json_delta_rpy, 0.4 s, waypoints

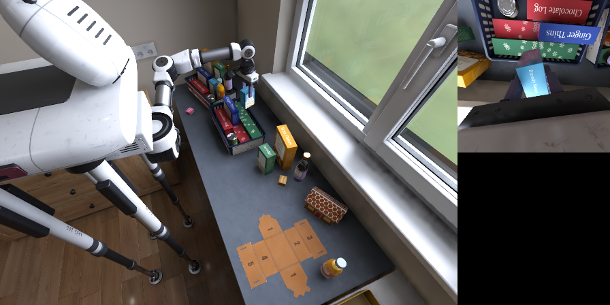R 669 336 257, 1 -1 -100, -39 92 -1, 41. Base. Camera 382 -534 921, 11 61 -78, 97 -25 -6

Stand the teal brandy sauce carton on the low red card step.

{"arm": {"position": {"x": -19.5, "y": -15.2, "z": 8.6}, "rotation": {"roll": 0.1, "pitch": 0.0, "yaw": -32.8}, "grip": 0.32}, "base": {"forward": -0.1, "left": 0.0, "turn_left": 0.0}}
